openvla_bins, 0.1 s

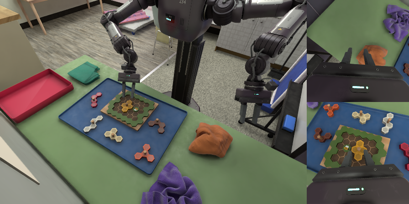R -138 -35 900, -9 99 9, -99 -9 8, 36. L 373 71 650, -4 98 20, -100 -5 4, 36. Base. Camera 710, 1 -69 -73

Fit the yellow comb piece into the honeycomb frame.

127 131 128 128 128 128 83 128 128 128 128 128 128 84 128 128 128
